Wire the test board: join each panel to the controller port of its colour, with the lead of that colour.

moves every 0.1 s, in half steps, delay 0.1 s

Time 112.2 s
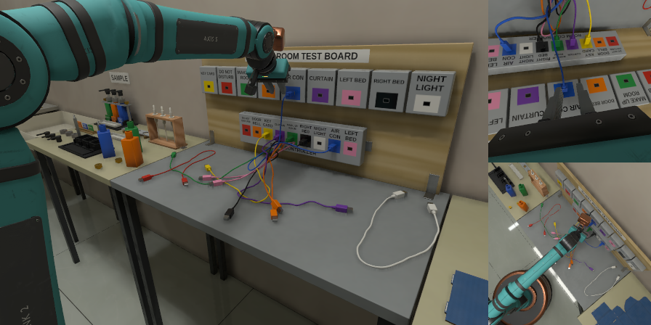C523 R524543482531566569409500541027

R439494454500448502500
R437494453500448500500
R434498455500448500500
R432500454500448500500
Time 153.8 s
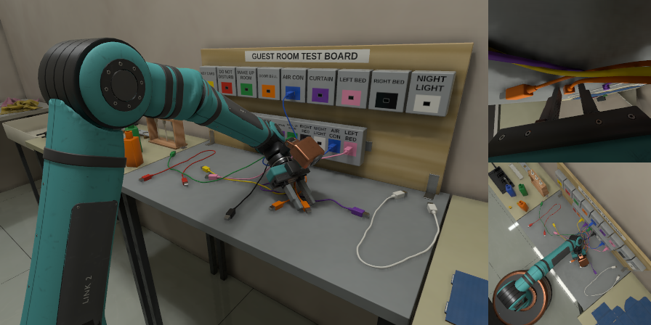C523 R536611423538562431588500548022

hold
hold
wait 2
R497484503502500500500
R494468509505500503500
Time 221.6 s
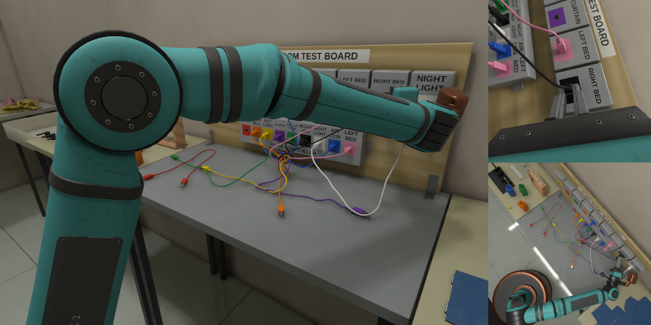C523 R591547447509501600501400501014

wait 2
R499498504500502500500
R501498504
R504498509
R508498512
R511498517
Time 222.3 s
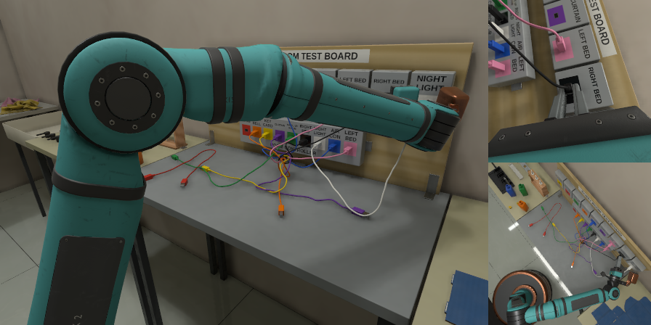C523 R592547447509501600501400501014

R512498519
R511498517
R509498514500504500500
hold
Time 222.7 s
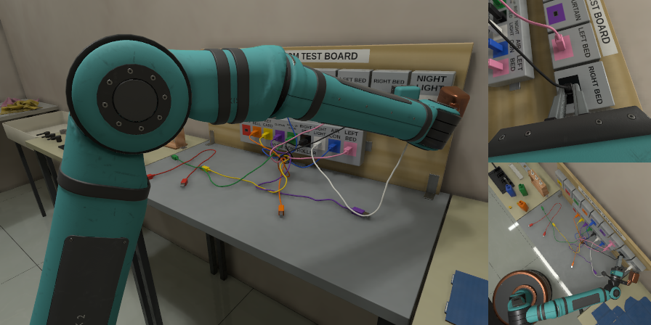C523 R592547448508501600501400501014

R509498514
hold
hold
hold
R501498506500502500500
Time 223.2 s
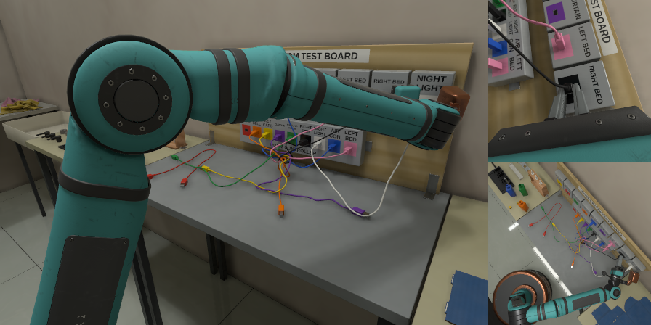C523 R593547449509501600501400501014

R496498501
R494498499500500500500
hold
hold
hold
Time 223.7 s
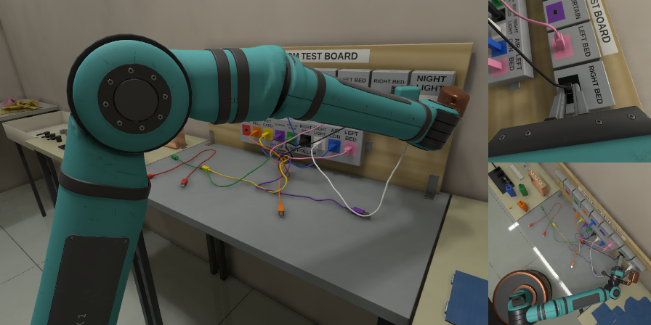C523 R593547449509501600501400501014

R496498499500500500513
hold
hold
hold
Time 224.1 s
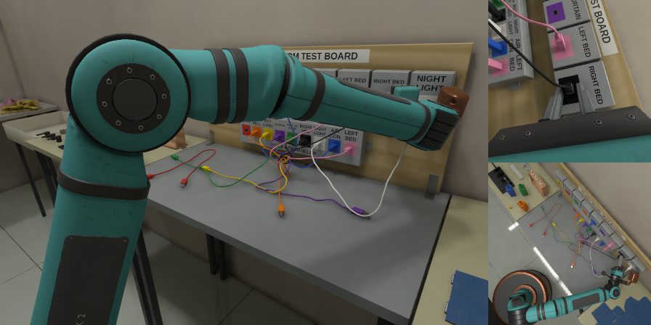C523 R592548449509501600501400501027

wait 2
R495496476
R490498453
R469498428498502498500
R450498419493504494500
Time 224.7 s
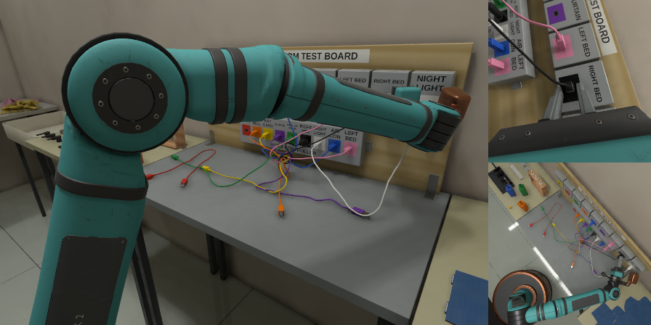C523 R592548446509501600501400501027

R446500429487512487500
R454502447478518479500
R465506464471522473500
R472506471468524470500
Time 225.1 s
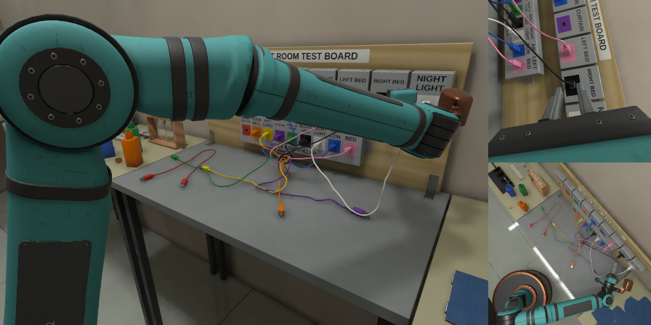C523 R585548434514506599495400507027

R473506476465526472500
R473504476465526472500
R472504477463526473500
R472504477462526475513
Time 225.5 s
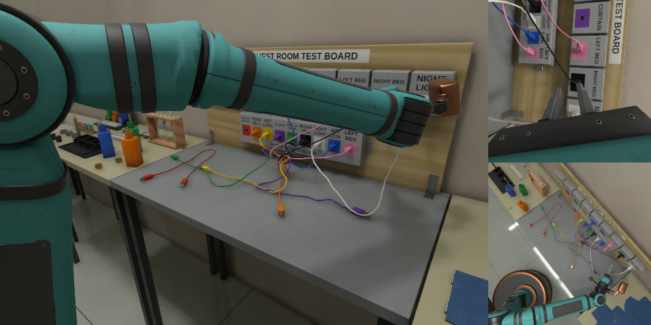C523 R580550429532522592480406529027

R472506477460526477500
R470506479460526479500
R470506477459526481500
R468504479459526483500
